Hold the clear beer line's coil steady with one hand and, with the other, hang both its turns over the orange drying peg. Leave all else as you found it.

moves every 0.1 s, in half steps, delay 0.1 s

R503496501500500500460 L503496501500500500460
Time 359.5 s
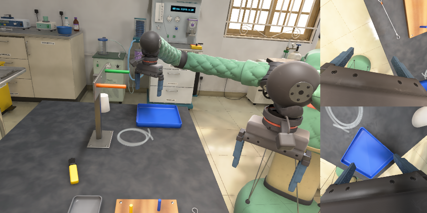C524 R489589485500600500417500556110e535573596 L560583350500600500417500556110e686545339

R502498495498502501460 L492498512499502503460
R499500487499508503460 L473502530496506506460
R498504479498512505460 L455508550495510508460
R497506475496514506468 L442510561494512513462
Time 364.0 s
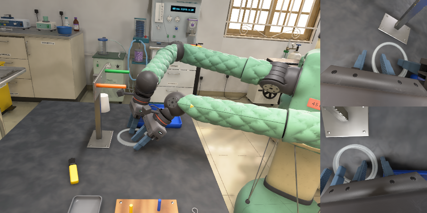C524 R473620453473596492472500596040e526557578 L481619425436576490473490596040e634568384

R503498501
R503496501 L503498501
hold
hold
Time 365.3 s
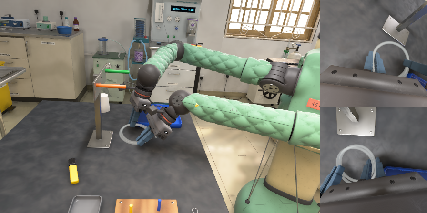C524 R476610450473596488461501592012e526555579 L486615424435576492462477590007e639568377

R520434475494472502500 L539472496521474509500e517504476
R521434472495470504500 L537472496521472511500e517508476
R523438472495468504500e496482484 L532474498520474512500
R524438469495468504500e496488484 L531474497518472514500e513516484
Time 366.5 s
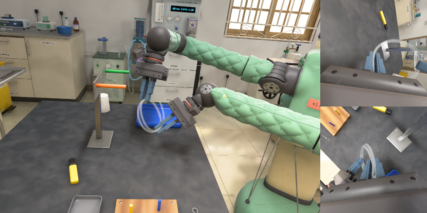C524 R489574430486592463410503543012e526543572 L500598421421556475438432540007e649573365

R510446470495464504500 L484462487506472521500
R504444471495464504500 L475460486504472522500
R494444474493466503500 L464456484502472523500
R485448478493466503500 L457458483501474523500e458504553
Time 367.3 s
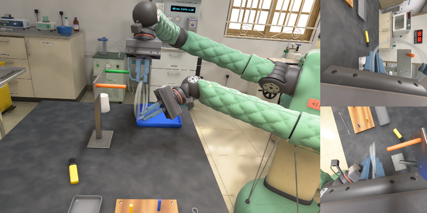C524 R484555420501589454400500497012e524535561 L484583415421533449453413516007e637573380

R489486500 L479488495
R500488500498498501500
L503496501
L503498501500500500500
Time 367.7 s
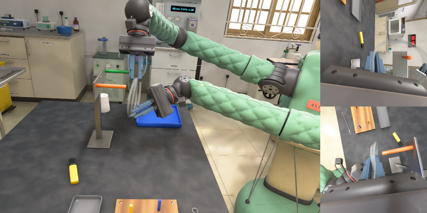C524 R481553420503588453400500493012e524535560 L480582414421530446456411515007e635573383

L501498502
hold
R494496500
R485496499500500500500
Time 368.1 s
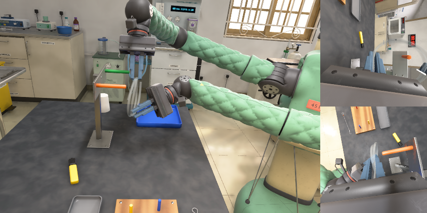C524 R481554420503588453400500493012e524535560 L479582414421529446456411516007e635573383

R478496500
R474496499
R470498499
R467498498
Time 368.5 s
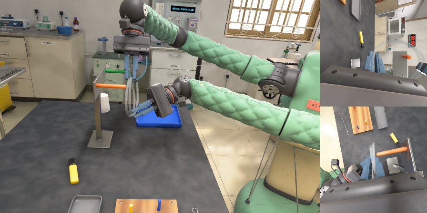C524 R475554420503588453400500493012e524534558 L480582414421530446456411516007e635573383

R467500498
R467500498500502500500
R471500498
R474500499
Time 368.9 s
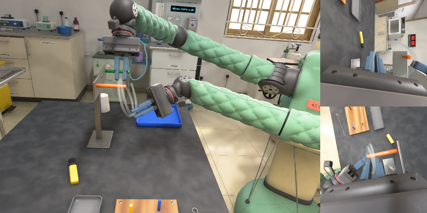C524 R467555419503588453400500494012e523533554 L479582414421530446456411516007e635573383

R478502500
R485502499
R492498501
hold
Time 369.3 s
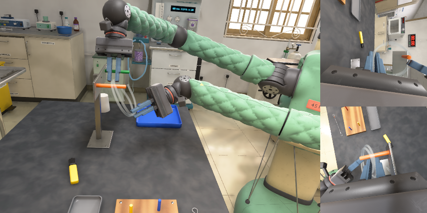C524 R463556418503588453400500494012e523533552 L479582414421529446456411516007e635573383

hold
L504498500500500500500
R503498501500500500515 L504498500500500500539
hold
hold
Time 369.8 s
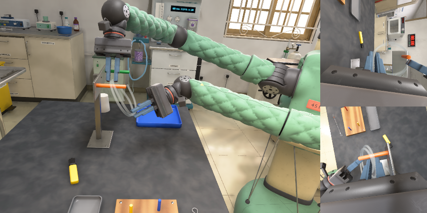C524 R462556418503588453400500494027e523533552 L480582414421529447457411516008e635573383

R505494502
hold
hold
L505494502
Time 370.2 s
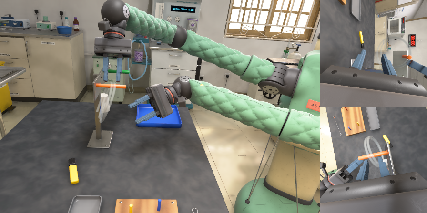C524 R462556419503588453400500494027e523533553 L480582414421529446456411516046e635573383

R502486506 L522490513
R503474514 L544484526
R511458522 L567478534e512498480
R515446527 L578476536e518496474
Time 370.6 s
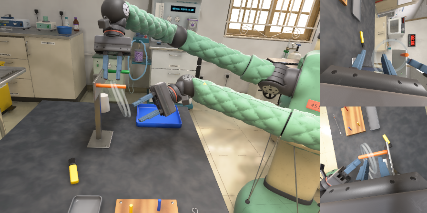C524 R462553420503588453400500494027e523532554 L486580418421529447457411516046e638572379

R523438532 L583480532e521502470
R531442531 L577488522e521506472
R535452525 L565492513e518508476
R533466517 L552494508e511508485
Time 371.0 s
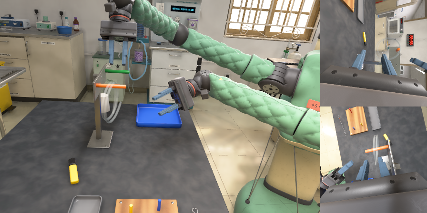C524 R467542427503588453400500494027e525531559 L502577423421529447457411516046e643571371

R521482511 L529496504e504510494
Le499508503
L503498501
hold
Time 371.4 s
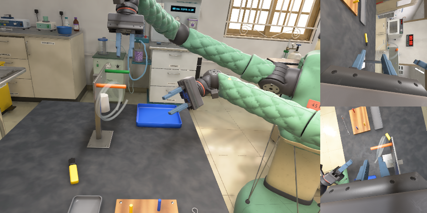C524 R471539429503588453400500494027e525531560 L507577424421529447457411516046e645572370

R504494500
hold
R507494502 L505494502
R507494502 L507492502
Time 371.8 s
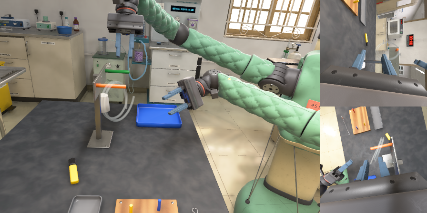C524 R471539428503588453400500494027e525531560 L507577424421529446456411516046e645572370

hold
hold
L503496501
hold
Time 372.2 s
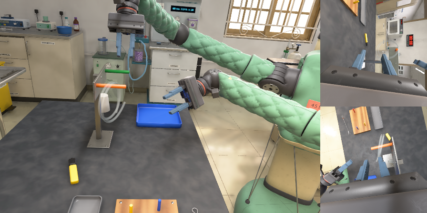C524 R471538429503588453400500494027e525531560 L508576424421529446456411516046e645571369

hold
hold
hold
hold
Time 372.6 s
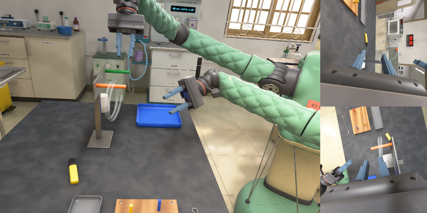C524 R471539429503588453400500494027e525531560 L508576424421529446456411516046e645571369

hold
hold
hold
hold
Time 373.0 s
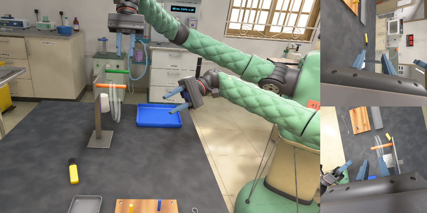C524 R471539429503588453400500494027e525531560 L508576424421529446456411516046e645571369

hold
hold
hold
hold
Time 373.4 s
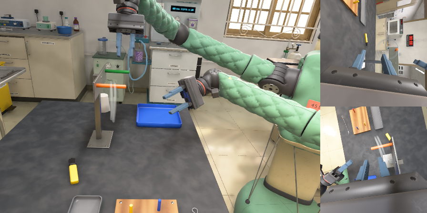C524 R471539429503588453400500494027e525531560 L508576424421529446456411516046e645571369

hold
hold
hold
hold
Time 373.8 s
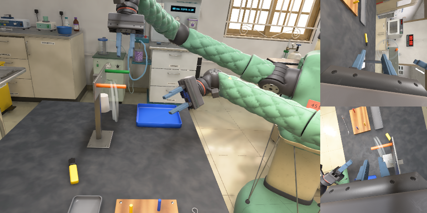C524 R471539429503588453400500494027e525531560 L508576424421529446456411516046e645571369

hold
hold
hold
hold
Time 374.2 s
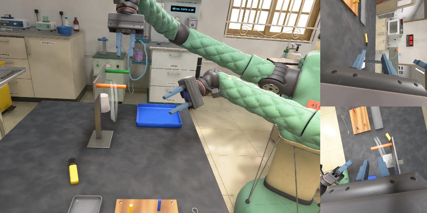C524 R471539429503588453400500494027e525531560 L508576424421529446456411516046e645571369

done
